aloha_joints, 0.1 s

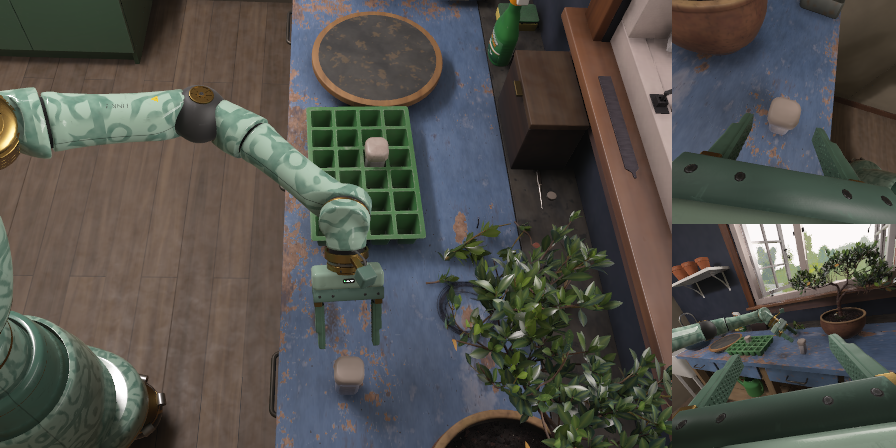R joints 43 29 -31 137 -133 59 -10, 399 3 1225, 36 93 -7, 93 -36 -2, 110. L joints 64 66 -60 64 -82 65 -76, 584 473 997, 54 -46 -71, -65 -76 0, 76. Torso joints 365. Camera 810 151 1995, -34 40 -85, 71 70 4
[1.111, 1.155, -1.056, 1.123, -1.424, 1.140, -1.333, 0.69, 0.744, 0.512, -0.535, 2.395, -2.325, 1.038, -0.175, 1.00, 0.365]

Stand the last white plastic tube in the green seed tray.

[1.121, 1.081, -1.064, 1.034, -1.430, 1.156, -1.395, 0.69, 0.744, 0.512, -0.534, 2.395, -2.324, 1.038, -0.175, 1.00, 0.365]
